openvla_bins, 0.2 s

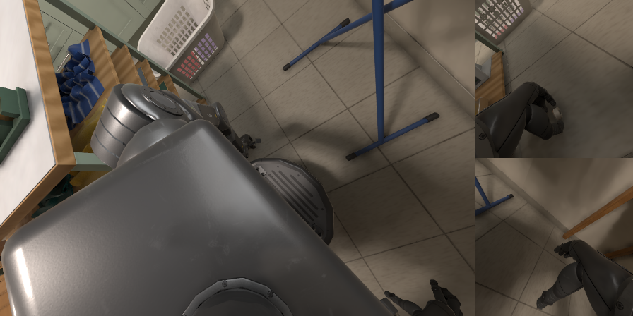R 497 379 452, 39 10 91, 83 -47 -30, 96, tips 15 -12 123, 21 106 124, 4 106 125, -13 107 122, -28 104 102. L 96 -92 998, 52 17 84, 32 87 -38, 23, tips 15 -21 124, 15 -73 126, 7 -43 74, -10 -40 66, -21 -39 60. Base. Head 50 66. Camera 977, -39 -5 -92

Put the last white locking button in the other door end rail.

128 128 128 128 128 128 255 128 128 128 128 128 128 128 128 128 128 128 128 128 128 128 129 128 132 128 128 128 60 128 128 128 128 128 128 128 128 128 128 128 128 128 128 128 128 128 128 128 128
